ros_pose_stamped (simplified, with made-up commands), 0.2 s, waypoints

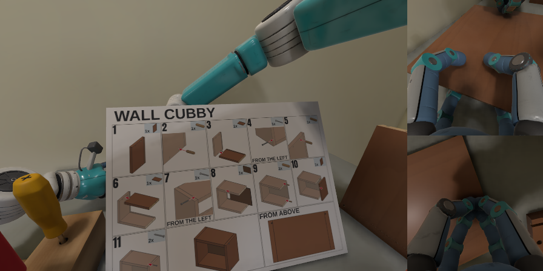R 562 -249 23, 20 -9 -98, -91 -38 -15, 0, tips 0 -6 123, 4 0 124, 0 6 123, -4 0 123. L 565 -77 44, 35 -84 -42, -63 -54 55, 32, tips 0 22 123, 23 0 123, 0 -23 123, -23 0 123. Base. Head -35 22. Camera 151 -54 315, 76 -54 -37, -58 -81 0
right_pose: {position: {x: 0.5620, y: -0.2493, z: 0.0227}, orientation: {x: -0.823, y: 0.557, z: -0.110, w: 0.018}}
right_gripper: {position: 0.0000}
right_thumb: {thumb_x: 0.0000, thumb_y: -0.0060, thumb_z: 0.1230}
right_index: {index_x: 0.0044, index_y: 0.0000, index_z: 0.1235}
right_middle: {middle_x: 0.0000, middle_y: 0.0061, middle_z: 0.1228}
right_ring: {ring_x: -0.0039, ring_y: 0.0000, ring_z: 0.1232}
left_pose: {position: {x: 0.5646, y: -0.0770, z: 0.0445}, orientation: {x: 0.813, y: -0.217, z: 0.328, w: 0.429}}
left_gripper: {position: 0.0317}
left_thumb: {thumb_x: 0.0000, thumb_y: 0.0222, thumb_z: 0.1232}
left_index: {index_x: 0.0232, index_y: 0.0000, index_z: 0.1231}
left_middle: {middle_x: 0.0000, middle_y: -0.0228, middle_z: 0.1232}
left_ring: {ring_x: -0.0230, ring_y: 0.0000, ring_z: 0.1230}
base: {forward: 0.0000, left: 0.0000, turn_left: 0.000}
head: {pan: -0.618, tilt: 0.384}

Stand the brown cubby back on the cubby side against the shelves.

right_pose: {position: {x: 0.5615, y: -0.2490, z: 0.0193}, orientation: {x: -0.823, y: 0.557, z: -0.109, w: 0.017}}
right_thumb: {thumb_x: 0.0000, thumb_y: 0.0216, thumb_z: 0.1001}
right_index: {index_x: -0.0334, index_y: 0.0000, index_z: 0.0865}
right_middle: {middle_x: 0.0000, middle_y: -0.0305, middle_z: 0.0869}
right_ring: {ring_x: 0.0336, ring_y: 0.0000, ring_z: 0.0857}
left_pose: {position: {x: 0.5651, y: -0.0770, z: 0.0441}, orientation: {x: 0.813, y: -0.217, z: 0.328, w: 0.429}}
left_gripper: {position: 0.0229}
left_thumb: {thumb_x: 0.0000, thumb_y: 0.0172, thumb_z: 0.1232}
left_index: {index_x: 0.0182, index_y: 0.0000, index_z: 0.1231}
left_middle: {middle_x: 0.0000, middle_y: -0.0179, middle_z: 0.1232}
left_ring: {ring_x: -0.0180, ring_y: 0.0000, ring_z: 0.1230}
base: {forward: 0.0000, left: 0.0000, turn_left: -0.001}
